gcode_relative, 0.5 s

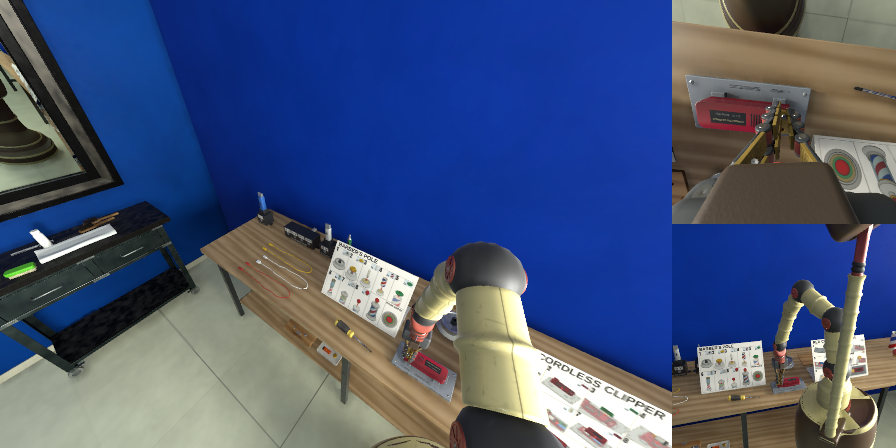R 438 -175 71, -1 0 -100, 58 81 0, 8. Base. Camera 63 176 1014, 80 -13 -59, -16 -99 0

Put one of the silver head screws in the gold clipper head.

G91 G1 X4.9 Y2.3 Z0.3 A-0.4 B0.1 C-50.4 S0.0
